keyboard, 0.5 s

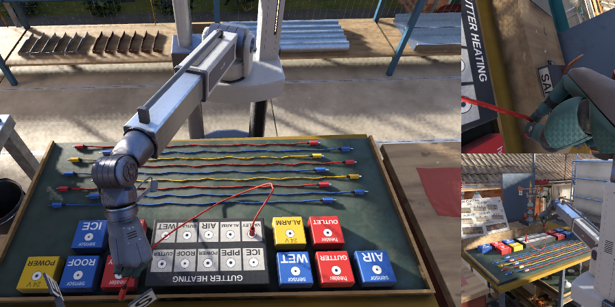R -217 714 263, -30 93 -22, 59 -1 -81, 0, tips 16 41 123, 18 53 120, 7 33 71, -8 28 65, -17 31 57. Base. Camera 849, 0 77 64, 100 0 0

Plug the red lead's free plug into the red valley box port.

> a23 r2 w32 e4 j1
